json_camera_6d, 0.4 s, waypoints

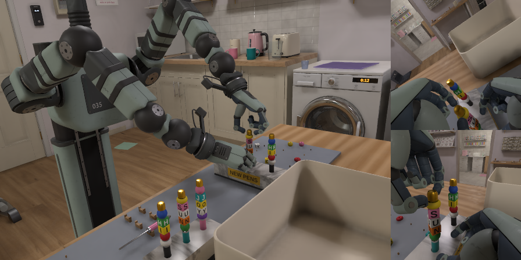R 126 82 771, 51 40 76, 79 13 -60, 18, tips 13 18 104, 13 61 105, 5 37 62, -8 34 55. L 138 13 768, -6 99 11, -86 -11 50, 12, tips 14 -22 90, 15 -57 91, 5 -37 62, -8 -34 55. Base. Camera 410, -8 -94 -32
{"right": {"position": [0.126, 0.082, 0.771], "rotation": [0.341, -0.905, 0.252, 0.790, 0.131, -0.598], "gripper": 0.018, "thumb": [0.013, 0.018, 0.104], "index": [0.013, 0.061, 0.105], "middle": [0.005, 0.037, 0.062], "ring": [-0.008, 0.034, 0.055]}, "left": {"position": [0.138, 0.013, 0.768], "rotation": [-0.507, 0.064, -0.860, -0.860, -0.110, 0.499], "gripper": 0.012, "thumb": [0.014, -0.022, 0.090], "index": [0.015, -0.057, 0.091], "middle": [0.005, -0.037, 0.062], "ring": [-0.008, -0.034, 0.055]}, "base": [0.000, 0.000, 0.000]}

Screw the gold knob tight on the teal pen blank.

{"right": {"position": [0.126, 0.082, 0.770], "rotation": [0.341, -0.906, 0.252, 0.790, 0.131, -0.598], "gripper": 0.018, "thumb": [0.013, 0.018, 0.104], "index": [0.012, 0.061, 0.105], "middle": [0.005, 0.037, 0.062], "ring": [-0.008, 0.034, 0.055]}, "left": {"position": [0.137, 0.012, 0.769], "rotation": [-0.065, 0.074, -0.995, -0.996, 0.052, 0.069], "gripper": 0.012, "thumb": [0.014, -0.022, 0.090], "index": [0.015, -0.057, 0.091], "middle": [0.005, -0.037, 0.062], "ring": [-0.008, -0.034, 0.055]}, "base": [0.000, 0.000, 0.000]}
